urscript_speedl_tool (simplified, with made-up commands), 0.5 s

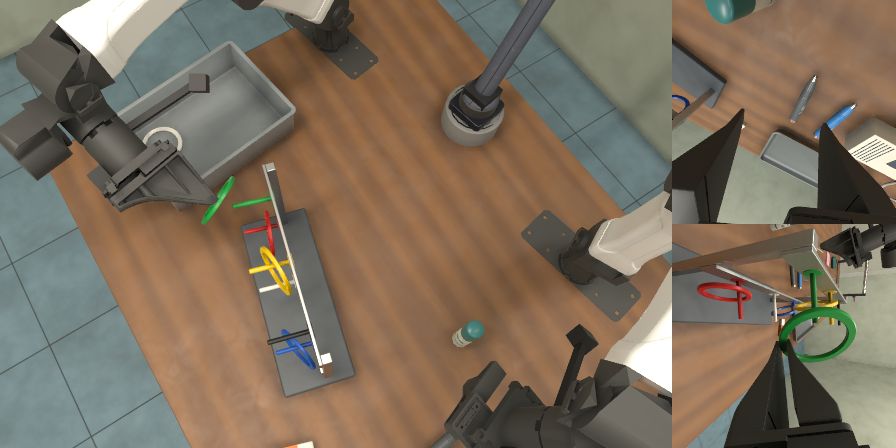R -160 650 276, 64 45 -62, 34 -89 -29, 7. L 199 717 18, -39 92 0, 64 27 -72, 75. Camera 845, 1 94 34, 100 -1 0

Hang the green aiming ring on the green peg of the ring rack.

right: speedl(in_tool([0.014, 0.008, 0.024, -0.01, 0.00, -0.06]), a=5)
right: rq_move(255)
left: speedl(in_tool([0.000, 0.000, 0.000, 0.00, 0.00, 0.00]), a=5)
left: rq_move(0)
